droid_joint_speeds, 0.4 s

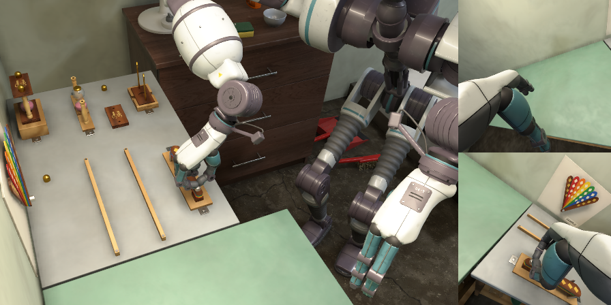R joints -23 137 50 123 62 -74 112, 709 -192 50, 0 -1 -100, 88 -47 0, 0, tips 24 48 133, 28 65 135, 9 54 88. L joints 110 52 -47 109 62 -97 43, 772 273 250, 0 0 -100, -100 0 0, 119, tips 22 14 152, 30 -130 154, 6 -130 154. Torso joints 288. Base. Camera 1324 327 920, -60 -41 -68, -60 80 5

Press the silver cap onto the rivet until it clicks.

[-0.07, -0.01, 0.02, -0.01, -0.05, -0.01, 0.01, 1.00, 0.000, 0.000, 0.000, 0.000, 0.000, 0.000, 0.000, 0.000, -0.002, -0.01, 0.00, 0.00, 0.00, 0.00, 0.01, 0.00, 0.00, 0.000, 0.000, 0.000, 0.000, 0.000, 0.000, 0.000, 0.000, 0.000, 0.002, 0.000, 0.000, 0.000]
